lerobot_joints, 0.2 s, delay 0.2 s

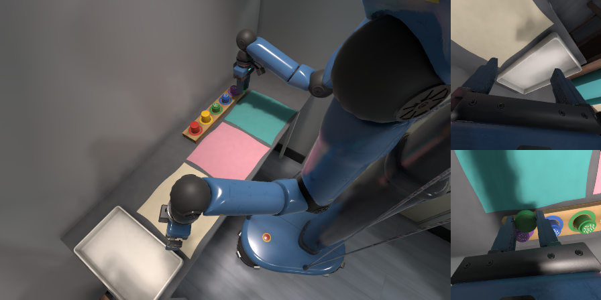R joints -3 12 97 -1 -109 2, 501 -198 93, 0 -1 -100, 0 100 -1, 37. L joints 47 -12 133 4 -103 -12, 311 444 158, 27 19 -95, -56 83 0, 94. Torso joints 713. Base. Camera 107 490 748, 33 -46 -83, -82 -58 -1
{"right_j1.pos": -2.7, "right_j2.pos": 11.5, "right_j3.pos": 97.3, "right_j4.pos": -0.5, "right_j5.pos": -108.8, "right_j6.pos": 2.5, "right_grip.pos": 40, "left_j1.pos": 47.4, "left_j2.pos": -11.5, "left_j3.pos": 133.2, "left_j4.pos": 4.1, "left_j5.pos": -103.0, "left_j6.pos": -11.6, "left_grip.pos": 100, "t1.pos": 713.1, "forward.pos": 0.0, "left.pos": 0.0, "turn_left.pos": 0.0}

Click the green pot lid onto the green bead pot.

{"right_j1.pos": -12.4, "right_j2.pos": 19.3, "right_j3.pos": 86.2, "right_j4.pos": -0.2, "right_j5.pos": -105.4, "right_j6.pos": 12.2, "right_grip.pos": 32, "left_j1.pos": 47.5, "left_j2.pos": -11.5, "left_j3.pos": 133.2, "left_j4.pos": 4.2, "left_j5.pos": -103.0, "left_j6.pos": -11.6, "left_grip.pos": 100, "t1.pos": 713.1, "forward.pos": 0.0, "left.pos": 0.1, "turn_left.pos": 0.0}
